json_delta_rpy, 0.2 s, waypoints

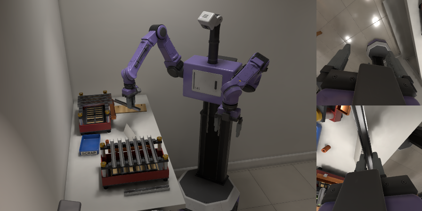R 457 -352 1064, 0 1 -100, -99 17 0, 19. L 601 301 1162, 0 0 -100, 0 -100 0, 94. Base. Camera 1882 682 1975, -76 -45 -46, -50 86 -1

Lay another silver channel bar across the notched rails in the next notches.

{"right": {"position": {"x": 10.8, "y": -72.0, "z": -0.1}, "rotation": {"roll": -0.5, "pitch": -0.1, "yaw": 17.5}, "grip": 0.00}, "left": {"position": {"x": 0.0, "y": -0.4, "z": 0.4}}, "base": {"forward": -0.1, "left": 0.0, "turn_left": 0.0}}
